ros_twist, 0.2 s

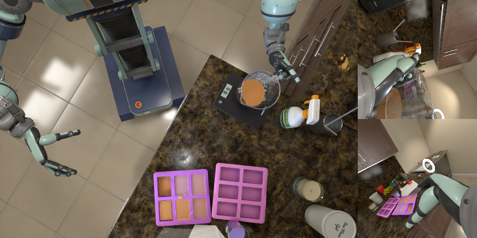R 547 -197 1198, 29 82 -49, 95 -31 4, 96, tips 15 -12 123, 21 106 124, 4 106 125, -13 107 122. L 499 491 1097, 58 -76 30, -82 -56 16, 0, tips 54 -100 78, 22 -40 60, 5 -43 52, -13 -42 50. Camera 608 105 1921, -10 3 -99, 27 96 1

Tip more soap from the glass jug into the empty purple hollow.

right_twist: {linear: {x: 0.000, y: 0.000, z: 0.000}, angular: {x: 0.00, y: 0.00, z: 0.00}}
right_gripper: {position: 0.096}
right_thumb: {thumb_x: 0.000, thumb_y: 0.000, thumb_z: 0.000}
right_index: {index_x: 0.000, index_y: 0.000, index_z: 0.000}
right_middle: {middle_x: 0.000, middle_y: 0.000, middle_z: 0.000}
right_ring: {ring_x: 0.000, ring_y: 0.000, ring_z: 0.000}
left_twist: {linear: {x: 0.000, y: 0.000, z: 0.000}, angular: {x: 0.00, y: 0.00, z: 0.00}}
left_gripper: {position: 0.000}
left_thumb: {thumb_x: 0.000, thumb_y: 0.000, thumb_z: 0.000}
left_index: {index_x: 0.000, index_y: 0.000, index_z: 0.000}
left_middle: {middle_x: 0.000, middle_y: 0.000, middle_z: 0.000}
left_ring: {ring_x: 0.000, ring_y: 0.000, ring_z: 0.000}
